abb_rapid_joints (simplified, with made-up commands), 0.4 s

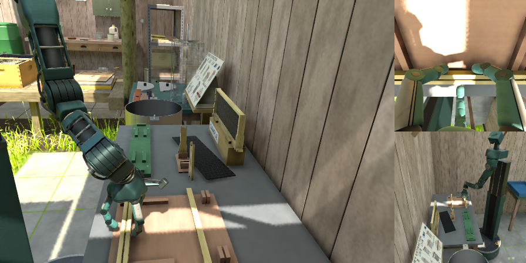R joints 92 22 60 35 -101 63, 129 -383 33, -1 0 -100, -90 -44 1, 55, tips 0 -36 153, 31 18 152, -31 18 152. Torso joints 832. Base. Camera -162 -922 554, 65 66 -38, 73 -68 5
MoveAbsJ [91.8,21.9,60.2,34.9,-101.0,63.3], v10, fine, tool0;
g_MoveTo 54.7;
Set_thumb [0.0,-35.7,152.5];
Set_index [30.8,17.8,152.1];
Set_middle [-30.9,17.9,152.4];
Set_torso [831.5];
Set_base [0.0,0.0,0.0];

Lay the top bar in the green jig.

MoveAbsJ [91.8,22.0,59.5,34.9,-100.4,62.9], v10, fine, tool0;
g_MoveTo 45.1;
Set_thumb [0.0,-25.8,152.5];
Set_index [24.0,13.9,153.1];
Set_middle [-25.0,14.9,154.4];
Set_base [0.3,0.0,0.0];
